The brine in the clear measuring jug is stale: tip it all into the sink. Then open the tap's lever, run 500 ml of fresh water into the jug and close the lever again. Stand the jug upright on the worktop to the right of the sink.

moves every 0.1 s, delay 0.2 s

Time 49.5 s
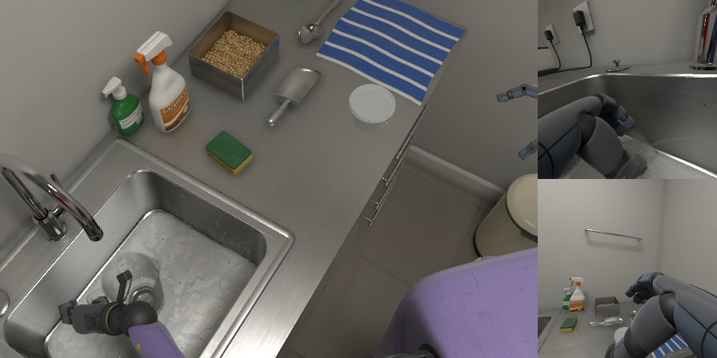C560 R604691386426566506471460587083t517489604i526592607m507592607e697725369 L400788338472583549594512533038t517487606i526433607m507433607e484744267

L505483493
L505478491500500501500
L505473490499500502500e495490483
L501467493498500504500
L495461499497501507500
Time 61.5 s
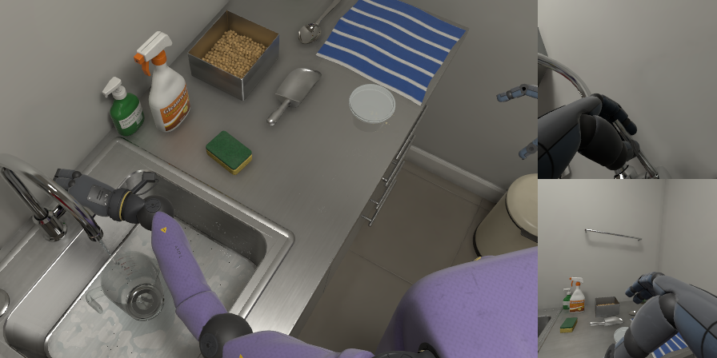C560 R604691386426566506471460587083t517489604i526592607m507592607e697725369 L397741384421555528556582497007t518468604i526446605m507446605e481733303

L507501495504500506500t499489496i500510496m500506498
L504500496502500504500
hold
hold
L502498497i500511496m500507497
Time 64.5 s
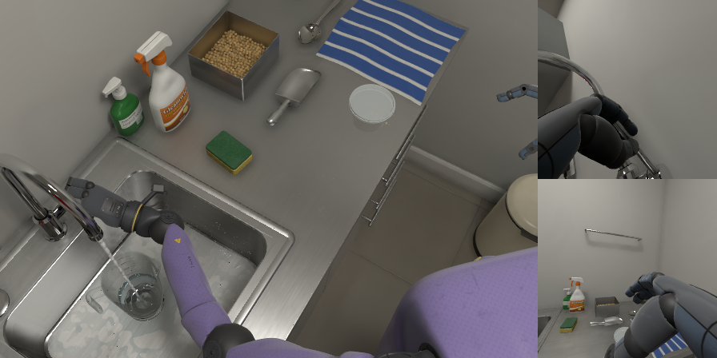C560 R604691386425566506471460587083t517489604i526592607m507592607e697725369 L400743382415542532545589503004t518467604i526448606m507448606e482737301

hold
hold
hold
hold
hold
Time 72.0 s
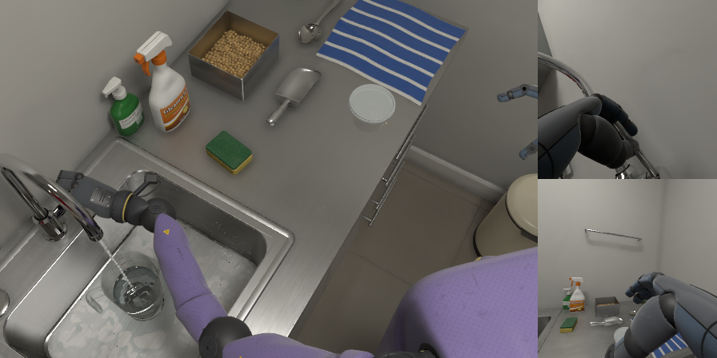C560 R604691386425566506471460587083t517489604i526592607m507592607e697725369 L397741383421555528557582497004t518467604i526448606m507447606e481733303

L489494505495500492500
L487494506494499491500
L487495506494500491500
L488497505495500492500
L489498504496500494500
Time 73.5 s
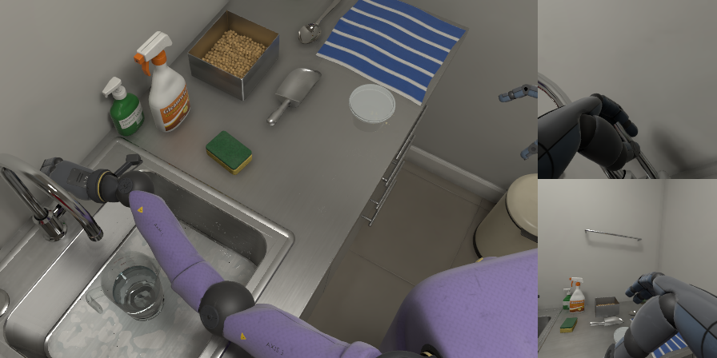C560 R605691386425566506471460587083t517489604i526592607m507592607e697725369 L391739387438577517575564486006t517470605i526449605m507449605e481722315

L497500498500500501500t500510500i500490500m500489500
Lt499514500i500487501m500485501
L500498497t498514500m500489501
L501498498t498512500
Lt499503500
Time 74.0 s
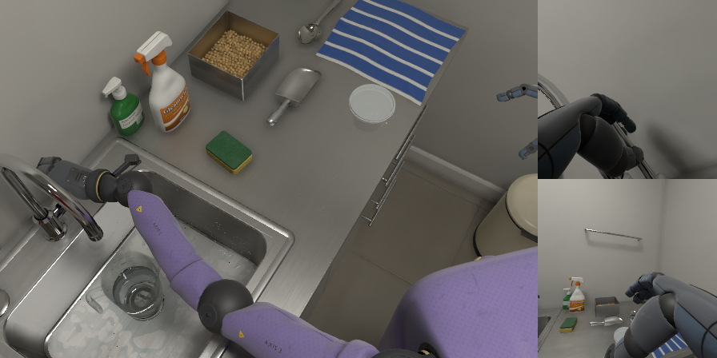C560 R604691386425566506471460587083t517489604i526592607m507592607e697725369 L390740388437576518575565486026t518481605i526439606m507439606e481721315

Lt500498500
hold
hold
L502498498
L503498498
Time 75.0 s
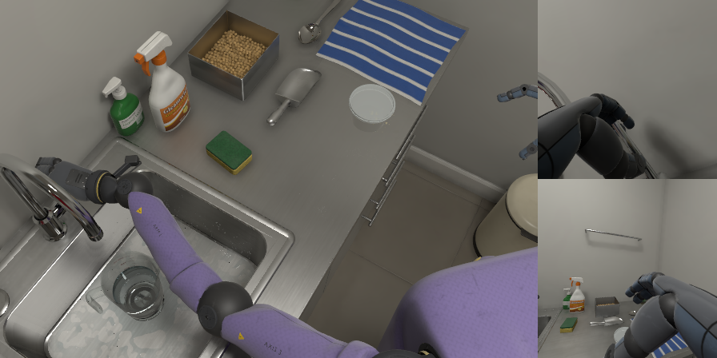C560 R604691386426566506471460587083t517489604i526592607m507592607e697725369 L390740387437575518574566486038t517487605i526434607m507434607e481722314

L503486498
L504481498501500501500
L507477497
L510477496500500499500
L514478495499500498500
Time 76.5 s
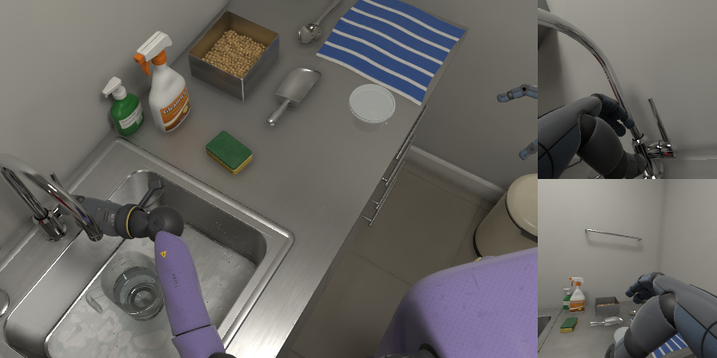C560 R604691386425566506471460587083t517489604i526592607m507592607e697725369 L406743369441573535580559512038t517487605i526434607m507434607e479738286

L498525451514504484500
L497525451513504484500e508499453
L496526454511502484500e508496460
L494527457508500484500
L494526462506499485500
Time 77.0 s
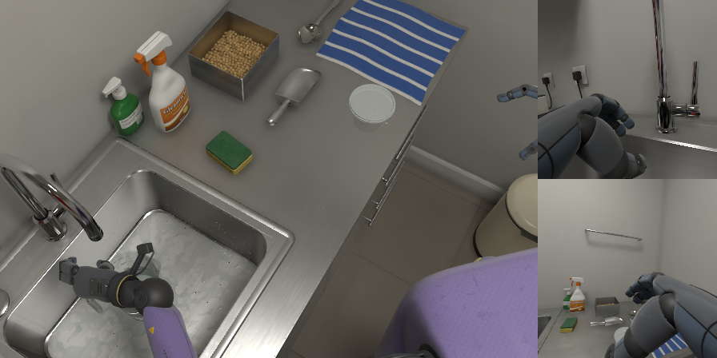C560 R604691386425566506471460587083t517489604i526592607m507592607e697725369 L407758346463572558593531520038t517487605i526434607m507434607e483741259

L494523469504499486500
L496519476503499489500
L497512484502499493500
L499506491501499496500
hold
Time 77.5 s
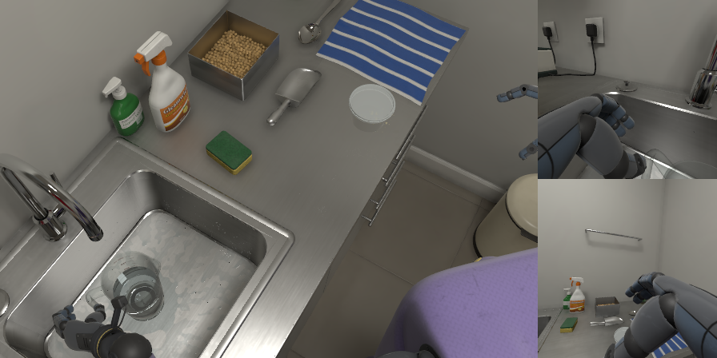C560 R604691386426566506471460587083t517489604i526592607m507592607e697725369 L405772328481572567597504523038t517487605i526434607m507434607e485738246

hold
hold
hold
hold
L502499500
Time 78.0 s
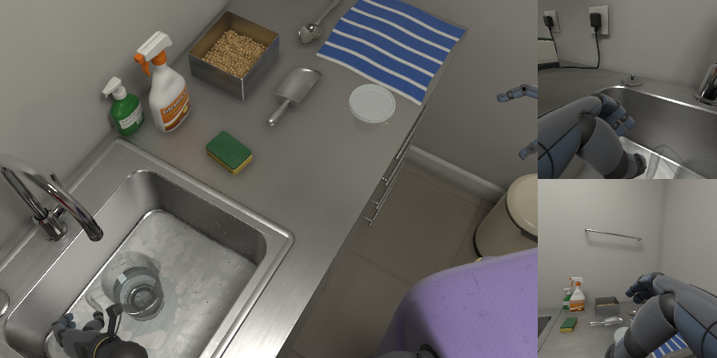C560 R604691386426566506471460587083t517489604i526592607m507592607e697725369 L404774326483572567597500524038t517487605i526434607m507434607e485737246

hold
hold
hold
L500502503t500498500i500502500m500501500
L500506507t500492499i500506498m500503499
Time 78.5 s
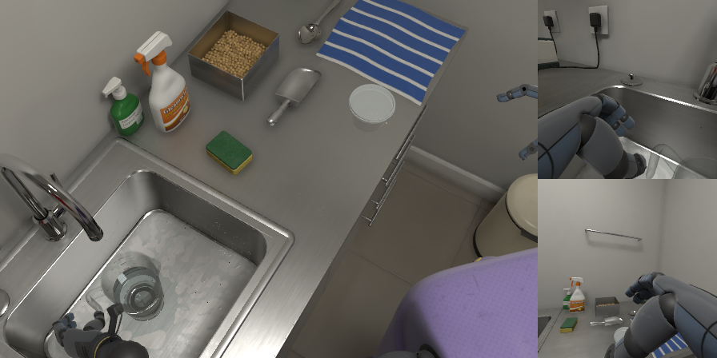C560 R604691386426566506471460587083t517489604i526592607m507592607e697725369 L404774326483572567597500524038t517487605i526434607m507434607e485738246

L499511511500499500500t500497500i500503500m500502500
L499515514t500490499i500507498m500504499
L498516516500499500500t500502501i500499501m500499501e497508521
L498515516e498507521
L499513514500499500500e500507520
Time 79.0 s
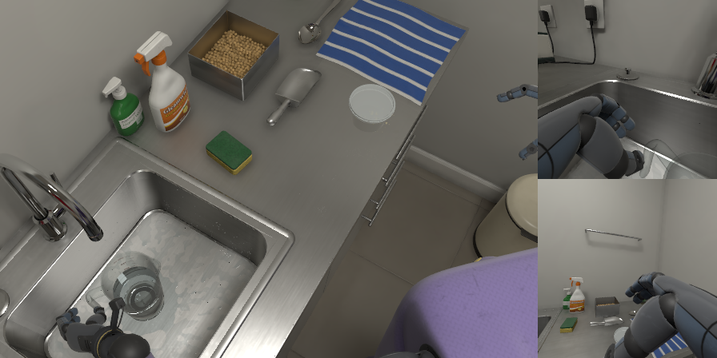C560 R604691386426566506471460587083t517489604i526592607m507592607e697725369 L403779331483572567597500525029t517482605i526437606m507437606e485741251

L499511512
L499509508
L500505505
L501501502
hold
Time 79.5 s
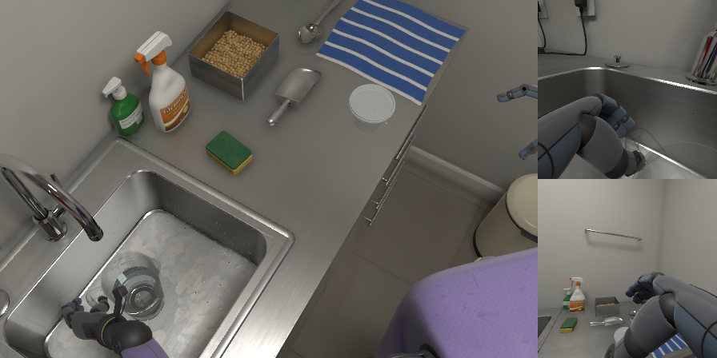C560 R604691386425566506471460587083t517489604i526592607m507592607e697725369 L402787338482572567597500526032t517484606i526436607m507436607e485744261

hold
hold
hold
L500498498
hold
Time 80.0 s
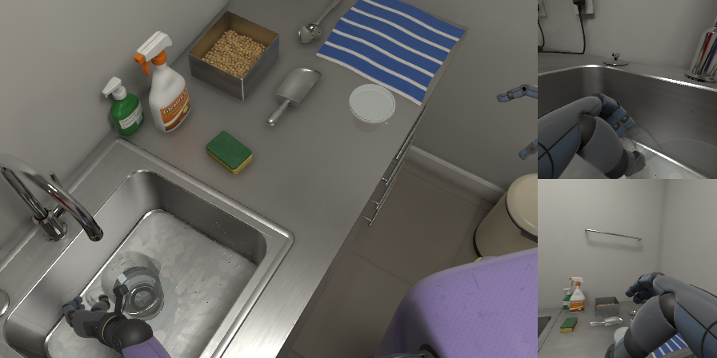C560 R604691386426566506471460587083t517489604i526592607m507592607e697725369 L402788339482572567597500526033t517484606i526436607m507436607e485744262

hold
hold
Lt500494500i500506500m500506500
hold
Li500506500m500506500
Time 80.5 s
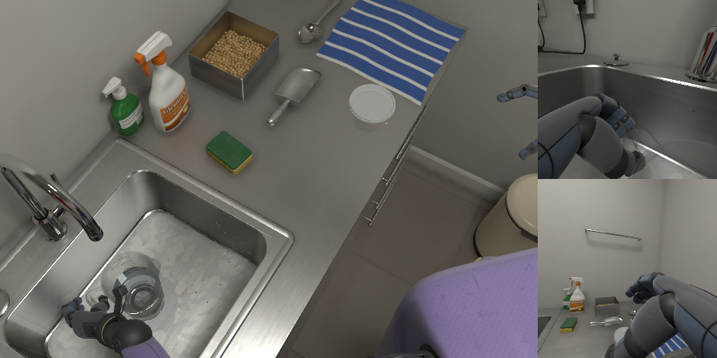C560 R604691386426566506471460587083t517489604i526592607m507592607e697725369 L402788338482572567597500526033t517484606i526436607m507436607e485744262

Lt500495500i500506500m500506500
Lt500496500i500506500m500506500
Lt500496500i500506500m500506500
Lt500495500i500506500m500506500
Lt500495500i500506500m500506500
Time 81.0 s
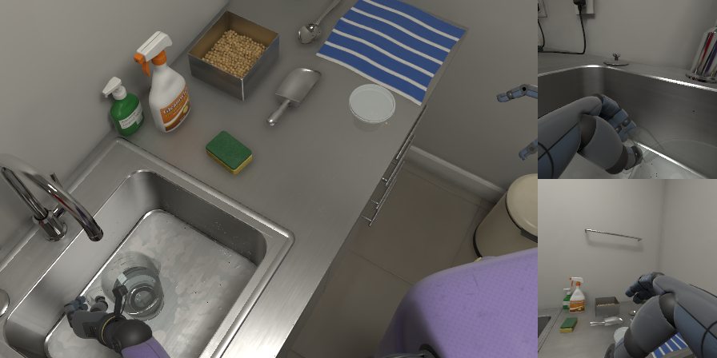C560 R604691386426566506471460587083t517489604i526592607m507592607e697725369 L402788338482572567597500526016t517477606i526445607m507445607e485744262

Lt500495500i500506500m500506500
Lt500499499i500500499m500506499
Lt501484495i500511495m500506497
Lt503470486i500520488m500511494
Lt506460476i500526482m500515491
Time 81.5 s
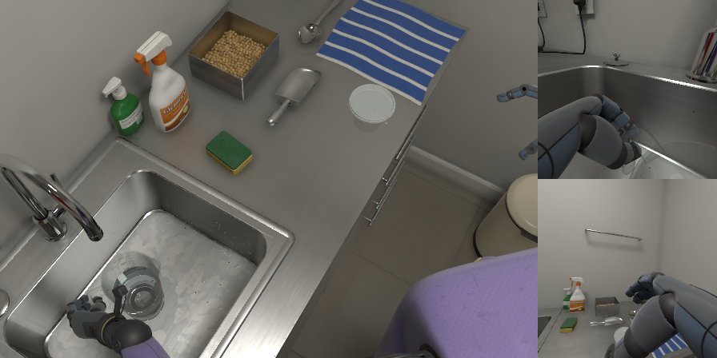C560 R604691386426566506471460587083t517489604i526592607m507592607e697725369 L401788338482572567597500526007t517473606i526451608m507451608e485744262

hold
Lt506462477i500526482m500516492
hold
hold
hold
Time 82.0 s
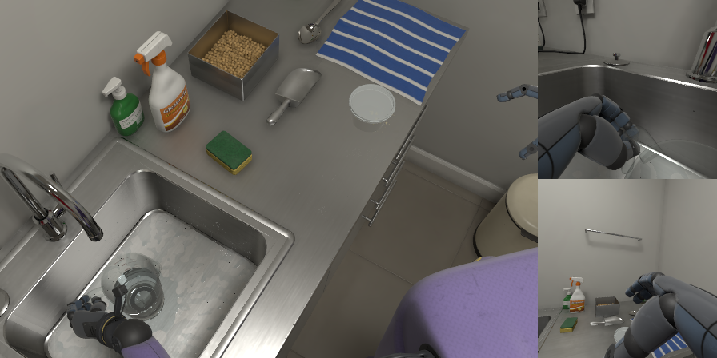C560 R604691386426566506471460587083t517489604i526592607m507592607e697725369 L402788338482572567596500526002t517470605i526452607m507452607e485744262

L501495499500500499500
L501491499501500497500
L501485499503500495500
L500481499504500492500
L500479499505500491500
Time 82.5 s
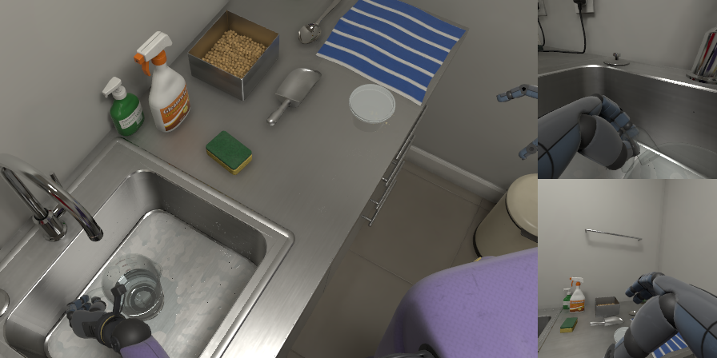C560 R604691386426566506471460587083t517489604i526592607m507592607e697725369 L402787338484572567596497526002t517470605i526452607m507452607e484743261

L500479499505500491500
L501482500504500492500
L501484499503500494500
hold
L502494499501500497500t509460476i500525483m500515492
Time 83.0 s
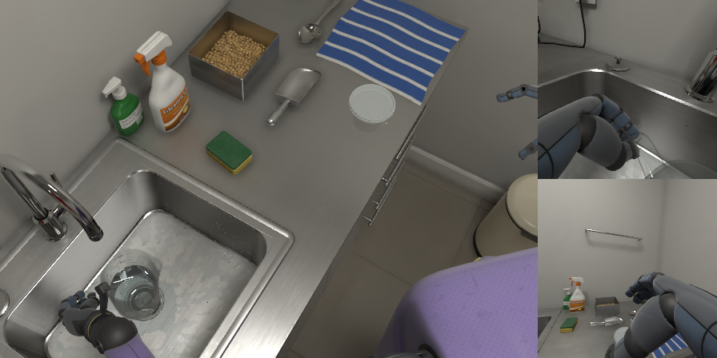C560 R604691386426566506471460587083t517489604i526592607m507592607e697725369 L401779338493569572595483526004t515472606i526453606m507453606e480737259

hold
hold
hold
L501496499501500498500
L502495500
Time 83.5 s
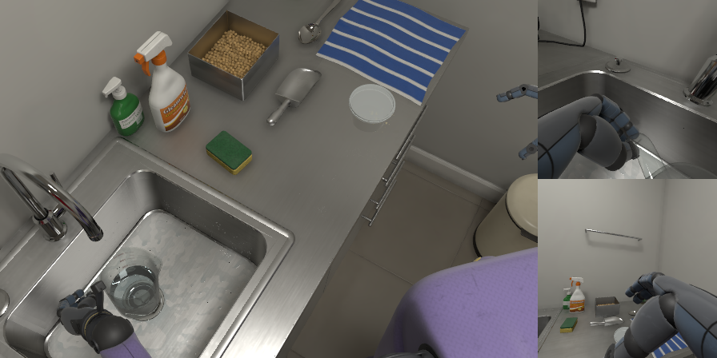C560 R604691386426566506471460587083t517489604i526592607m507592607e697725369 L402777338495569572595480526004t515472606i526453606m507453606e479736258

L504493501
L508490504502501498500
L513486506
L517481510502501497500t510459476m500514493e498497497
L521477514501502497500e497495498
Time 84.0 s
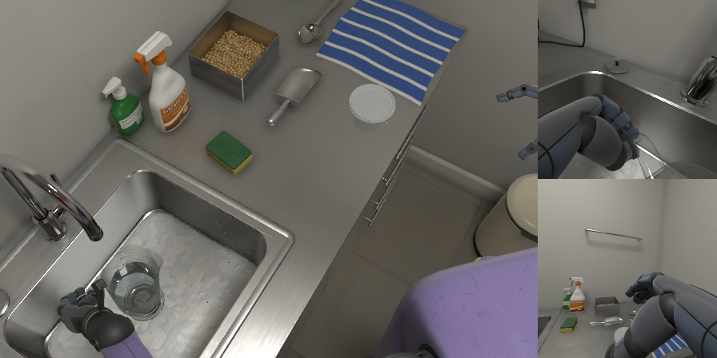C560 R604691386426566506471460587083t517489604i526592607m507592607e697725369 L403776340496568573595480525004t515472606i526453606m507453606e479736258

L525473517501502497500e497495500
L528470518502502496500e497495501
L529469519502503496500e496495503
L530469520502503497500e495495506
L530469520502503497500t511459475e494494508
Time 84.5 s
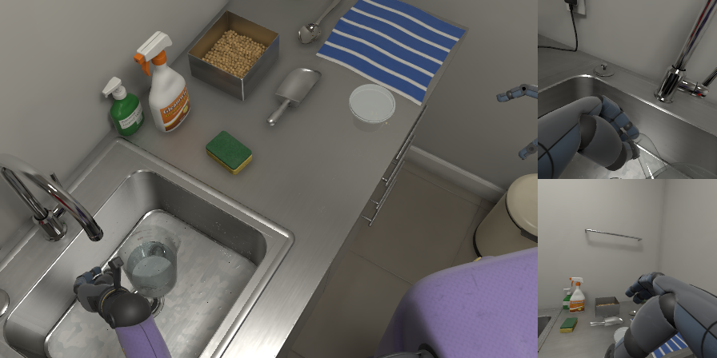C560 R604691386426566506471460587083t517489604i526592607m507592607e697725369 L414765348499568574595477522004t515472606i526453606m507453606e479734257

L529468520502503497500e493493510
L529469520501503496500e493492512
L529469519501503496500e492491514
L530470519502503497500e492490515
L531473520502503497500
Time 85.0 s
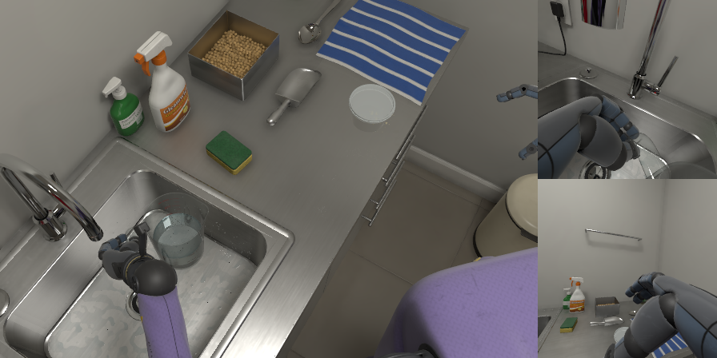C560 R604691386426566506471460587083t517489604i526592607m507592607e697725369 L429750360505567574595474516004t515472606i526453606m507453606e476732260

L532476520502504497500
L534480520501505497500
L536484520501506497500
L537488521501506498500
L538492521501506498500
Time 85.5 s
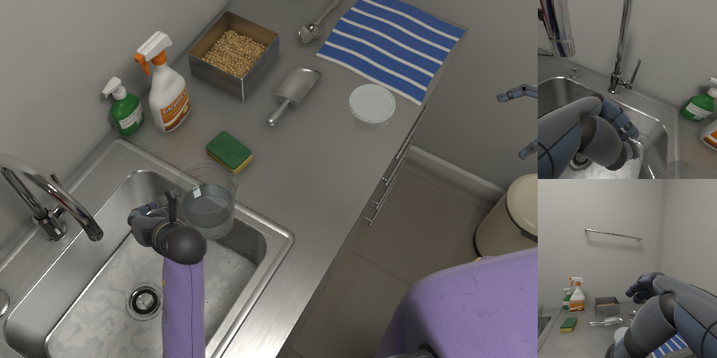C560 R604691386426566506471460587083t517489604i526592607m507592607e697725369 L446738371512565575596472510004t516472606i526453606m507453606e472728269

L538494522501506498500
L538495523501506498500
L538497524501505498500
L538497525501505498500
L537498526500504498500t511459474i500524484e513508535
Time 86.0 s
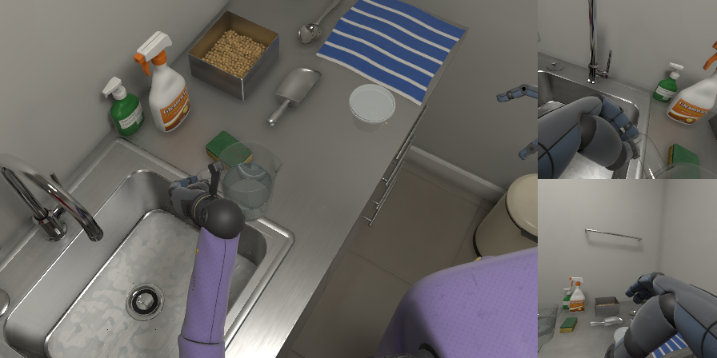C560 R604691386426566506471460587083t517489604i526592607m507592607e697725369 L465735384520565573596472499004t516472606i526453606m507453606e474731282

L536499526500503497500e515507535
L536499525501503497500e517507534
L534500523501503498500e518507530
L529501520500502498500e517505526
L524503516500502498500
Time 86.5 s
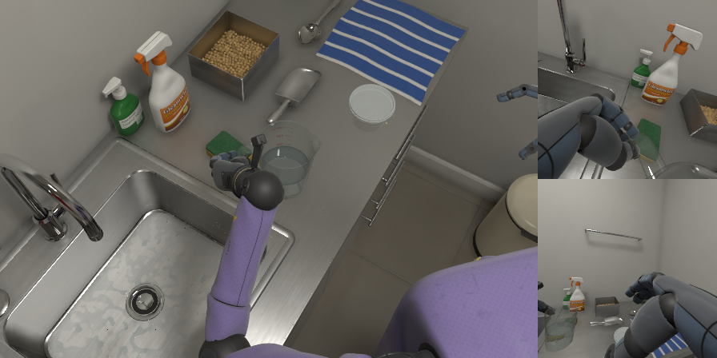C560 R604691386426566506471460587083t517489604i526592607m507592607e697725369 L484736399525565572596472492004t516472606i526453606m507453606e481736299

L519504512501502498500
L512507507
L507508503
L503509500
L501509499
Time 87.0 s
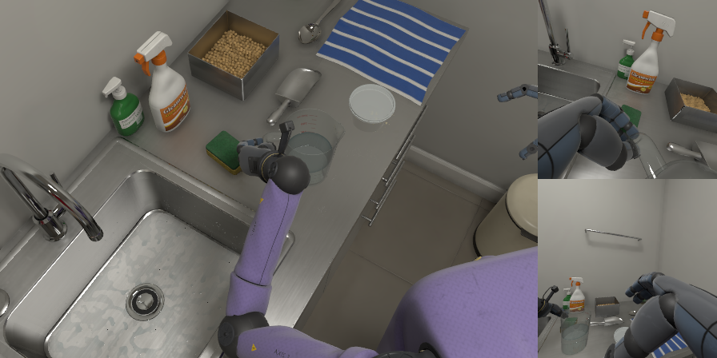C560 R604691386425566506471460587083t517489604i526592607m507592607e697725369 L496740408527565571595472489004t516472606i526453606m507453606e488739308

L500508499
L500505498
L501503498
L501501498
L501501499499500498500t511459474
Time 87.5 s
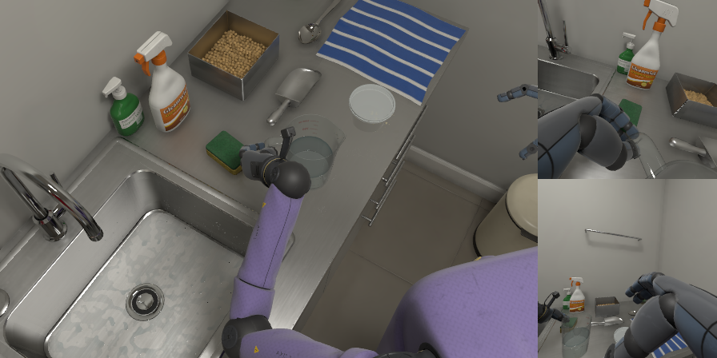C560 R604691386425566506471460587083t517489604i526592607m507592607e697725369 L496745408527565571595472489004t516472606i526453606m507453606e490742307

hold
hold
hold
hold
L502499499500500501500t506477490i500513493m500507497
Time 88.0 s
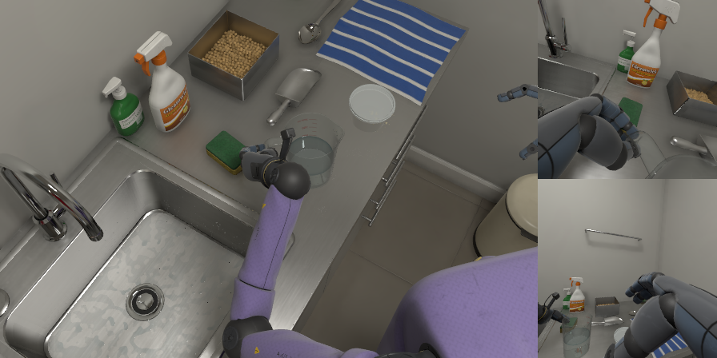C560 R604691386425566506471460587083t517489604i526592607m507592607e697725369 L497746408528565571595471489003t517472606i526453606m507453606e490742307

L503499499t499500500i500499500m500499500
L504499499t500502500i500498500m500498500
L504500499t500503500i500496500m500496500
L503500499t501507499i500490500m500489500
Lt500514498i500483500m500482500
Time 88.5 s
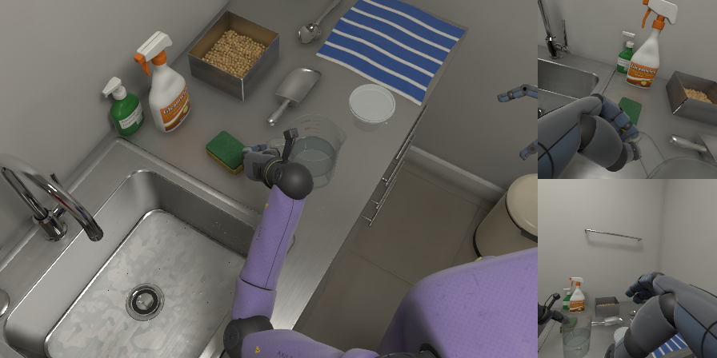C560 R605691386425566506471460587083t517489604i526592607m507592607e697725369 L498746408527565571595472489008t516475606i526452606m507452606e490742307

L500497497t500514498
L499494494t499507500i500491500m500491500
L497490490t499501500
L496487487t499498501
L494484484e489493492
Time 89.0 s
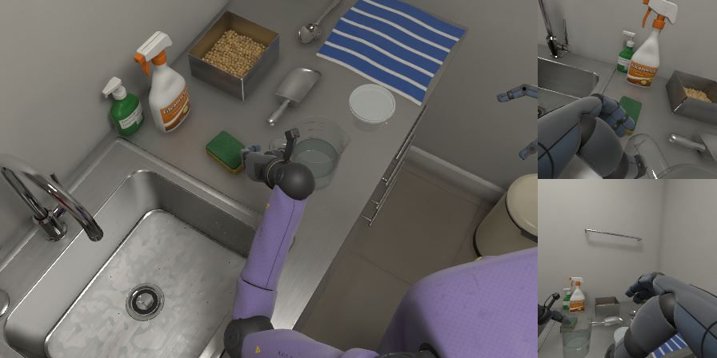C560 R604691386425566506471460587083t517489604i526592607m507592607e697725369 L498746407527565571595472489039t517489605i526434606m507434606e490742307

L493481483e487491492
L492475484
L491469486
L490463489
L489459492
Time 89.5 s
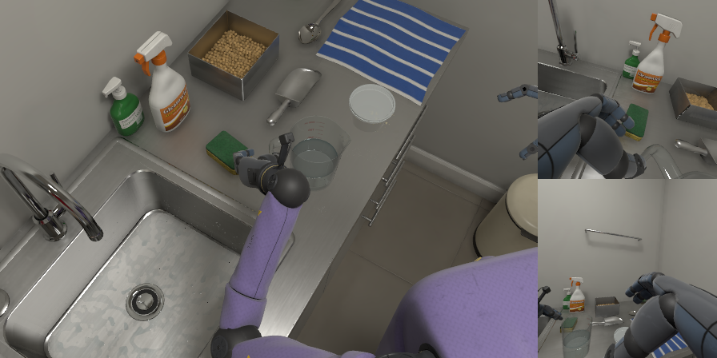C560 R604691386425566506471460587083t517489604i526592607m507592607e697725369 L495737400527565571595472489037t516487605i526434606m507434606e485739303

L490460495
L492465496e494482510
L494474497
L497483497
L499491498
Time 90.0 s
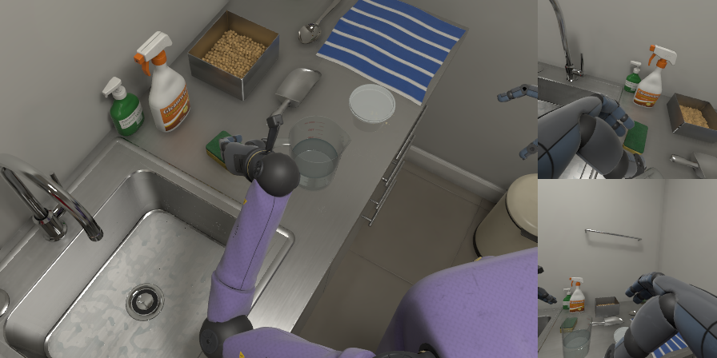C560 R604691386425566506471460587083t517489604i526592607m507592607e697725369 L489718396527565571595472489037t516487606i526434606m507434606e480730306

L500496499
hold
hold
hold
hold
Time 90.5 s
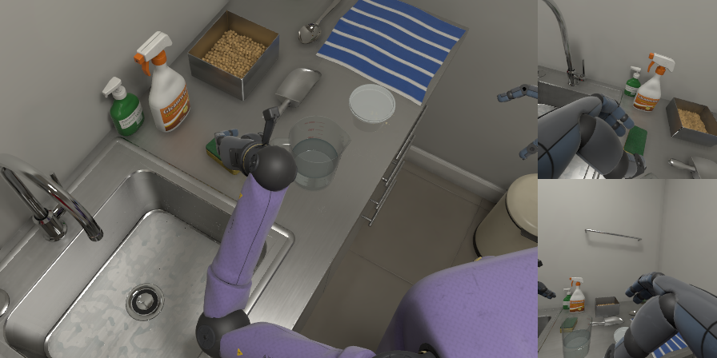C560 R604691386425566506471460587083t517489604i526592607m507592607e697725369 L488713395527565571595472489037t516487606i526434606m507434606e480728307

hold
hold
hold
hold
hold
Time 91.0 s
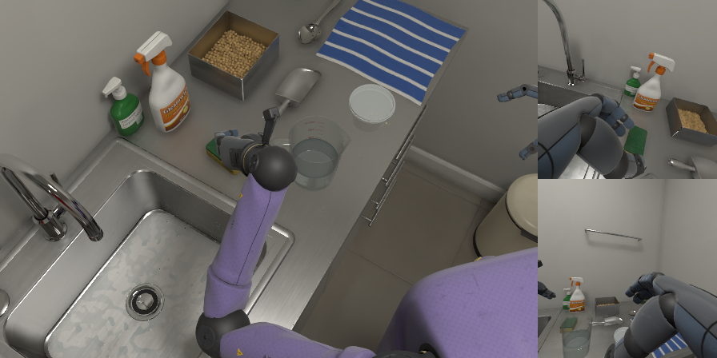C560 R604691386425566506471460587083t517489604i526592607m507592607e697725369 L488713395527565571595472489037t516487606i526434606m507434606e480728307

hold
hold
hold
hold
hold
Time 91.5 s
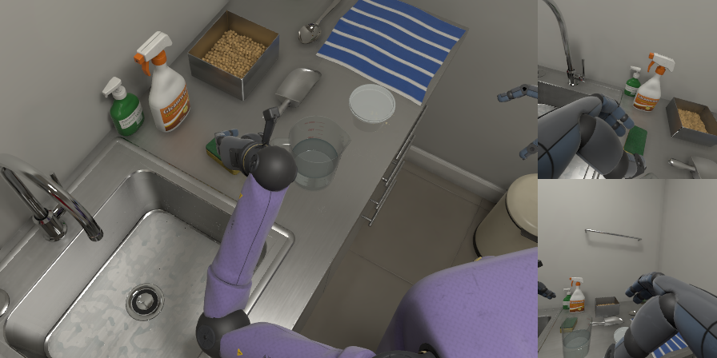C560 R604691386425566506471460587083t517489604i526592607m507592607e697725369 L488713395527565571595472489037t516487606i526434606m507434606e480728307

hold
hold
hold
hold
hold
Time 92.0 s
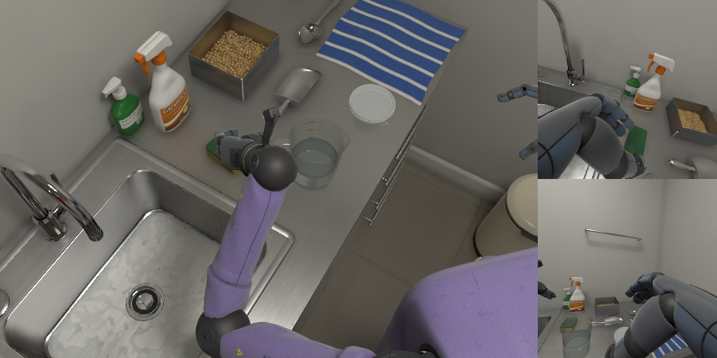C560 R604691386425566506471460587083t517489604i526592607m507592607e697725369 L488713395527565571595472489037t516487606i526434606m507434606e480728307

done
